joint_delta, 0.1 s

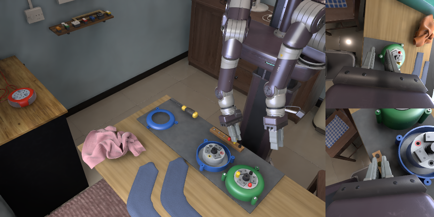R joints -33 49 73 57 136 36 2, 326 93 59, 15 59 -80, 97 -26 -1, 14. L joints -6 0 96 79 -105 30 21, 329 267 168, 26 45 -85, 96 -6 26, 29. Torso joints 874. Base. Camera 1125 474 976, -50 -55 -67, -74 67 0

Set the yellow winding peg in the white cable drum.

R502419513559492493511494 L500499501500500500501500 B500500500
